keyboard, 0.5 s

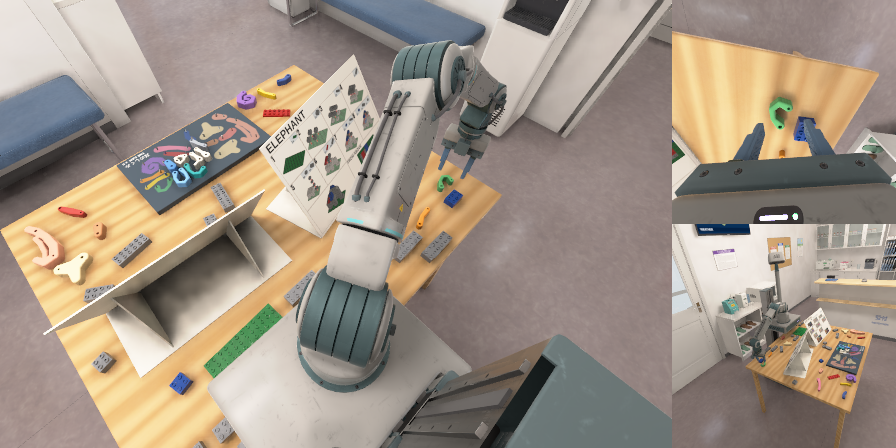R 336 722 635, -10 98 -19, 87 0 -50, 56. Base. Head -44 58. Camera 788, 0 85 53, 100 0 0

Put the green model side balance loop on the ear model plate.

> d3 f10
